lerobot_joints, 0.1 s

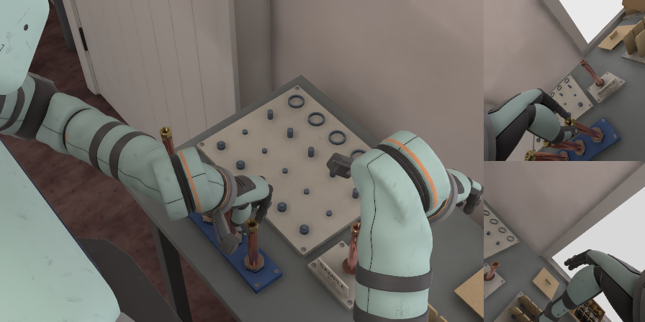R joints 31 13 -18 121 62 -142 86, 449 -131 269, 0 0 -100, 100 0 0, 81, tips 13 -10 103, 18 89 104, 3 90 105. L joints 27 31 -62 123 42 -121 119, 346 87 117, 1 1 -100, -99 -12 -1, 5, tips 13 -25 104, 13 -50 105, 5 -37 59. Torso joints 377. Base. Camera 2 -404 998, 35 52 -78, 80 -61 -4
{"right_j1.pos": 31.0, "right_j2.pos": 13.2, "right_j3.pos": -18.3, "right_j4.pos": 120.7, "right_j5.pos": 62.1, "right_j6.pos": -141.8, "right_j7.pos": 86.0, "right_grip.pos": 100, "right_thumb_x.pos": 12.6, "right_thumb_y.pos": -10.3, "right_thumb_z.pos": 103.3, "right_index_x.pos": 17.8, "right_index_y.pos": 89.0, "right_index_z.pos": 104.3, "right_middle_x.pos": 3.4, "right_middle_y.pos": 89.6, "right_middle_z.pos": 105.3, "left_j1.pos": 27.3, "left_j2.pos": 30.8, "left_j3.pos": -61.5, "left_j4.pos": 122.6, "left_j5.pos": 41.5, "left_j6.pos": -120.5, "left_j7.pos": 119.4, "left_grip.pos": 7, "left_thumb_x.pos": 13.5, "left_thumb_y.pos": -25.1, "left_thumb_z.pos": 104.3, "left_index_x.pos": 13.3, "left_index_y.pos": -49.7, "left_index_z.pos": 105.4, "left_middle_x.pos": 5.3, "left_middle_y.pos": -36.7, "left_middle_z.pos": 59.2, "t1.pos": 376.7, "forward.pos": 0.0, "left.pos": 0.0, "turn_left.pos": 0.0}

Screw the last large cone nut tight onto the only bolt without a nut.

{"right_j1.pos": 30.9, "right_j2.pos": 13.3, "right_j3.pos": -18.2, "right_j4.pos": 120.8, "right_j5.pos": 62.2, "right_j6.pos": -141.8, "right_j7.pos": 86.0, "right_grip.pos": 100, "right_thumb_x.pos": 12.6, "right_thumb_y.pos": -10.3, "right_thumb_z.pos": 103.3, "right_index_x.pos": 17.8, "right_index_y.pos": 89.0, "right_index_z.pos": 104.3, "right_middle_x.pos": 3.4, "right_middle_y.pos": 89.6, "right_middle_z.pos": 105.3, "left_j1.pos": 36.1, "left_j2.pos": 44.2, "left_j3.pos": -69.3, "left_j4.pos": 125.4, "left_j5.pos": 39.2, "left_j6.pos": -88.8, "left_j7.pos": 93.0, "left_grip.pos": 0, "left_thumb_x.pos": 14.1, "left_thumb_y.pos": -37.1, "left_thumb_z.pos": 101.5, "left_index_x.pos": 15.2, "left_index_y.pos": -38.8, "left_index_z.pos": 101.5, "left_middle_x.pos": 5.3, "left_middle_y.pos": -36.7, "left_middle_z.pos": 56.8, "t1.pos": 376.7, "forward.pos": -0.1, "left.pos": 0.0, "turn_left.pos": 0.0}
